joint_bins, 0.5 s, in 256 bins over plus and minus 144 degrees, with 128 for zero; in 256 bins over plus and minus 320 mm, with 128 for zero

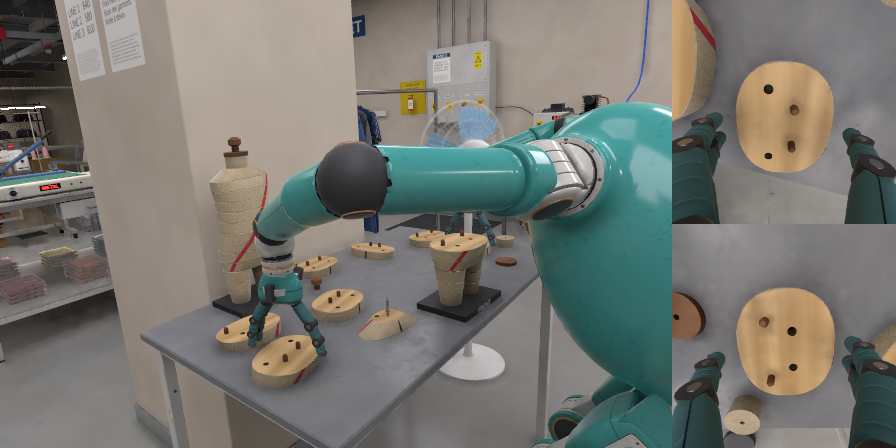R joints 94 85 -80 105 91 -72 38, 492 -339 768, 0 1 -100, 100 7 0, 126, tips 0 -75 146, 12 74 147, -12 74 147. L joints 80 98 -72 100 -83 68 -140, 464 462 769, 0 0 -100, -95 -31 0, 126, tips 0 75 145, 12 -74 146, -12 -74 147. Torso joints 377. Base. Camera -167 950 1195, 68 -70 -24, -73 -68 -7

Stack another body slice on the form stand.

128 128 128 128 128 128 128 255 128 128 128 128 128 128 128 128 128 126 126 127 127 127 126 128 242 128 125 128 128 130 128 128 131 128 128 128 128 128
